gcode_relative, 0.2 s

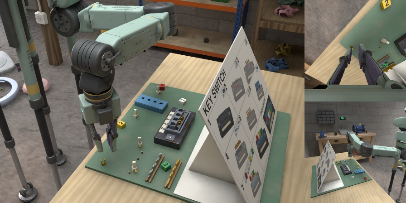R 573 -398 75, 0 1 -100, 69 72 1, 19. Base. Camera 917 -904 642, -31 74 -59, 92 39 -1

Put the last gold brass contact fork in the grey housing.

G91 G1 X-5.9 Y-6.3 Z-12.6 A-0.2 B-0.1 C-1.6 S19.1
